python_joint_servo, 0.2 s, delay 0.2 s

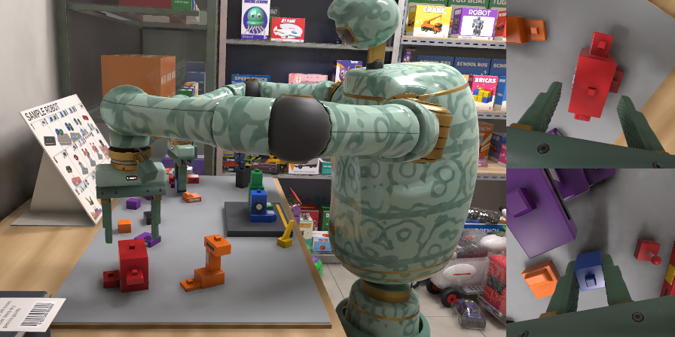R joints 100 41 -98 91 -121 99 -1, 546 -223 39, 0 0 -100, 36 -93 0, 26. L joints 107 42 -98 79 -118 106 108, 584 281 101, 0 0 -100, 97 26 0, 66. Torso joints 273. Base. Camera 436 1020 416, -7 -97 -25, -100 6 5
right.servo_j([1.747, 0.710, -1.704, 1.583, -2.106, 1.723, -0.020])
right.gripper.move(0.026)
left.servo_j([1.874, 0.730, -1.714, 1.374, -2.055, 1.854, 1.877])
left.gripper.move(0.066)
torso.move(0.273)
base.move(0.000, 0.000, 0.000)

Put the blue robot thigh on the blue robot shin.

right.servo_j([1.813, 0.688, -1.617, 1.772, -2.130, 1.885, 0.496])
right.gripper.move(0.000)
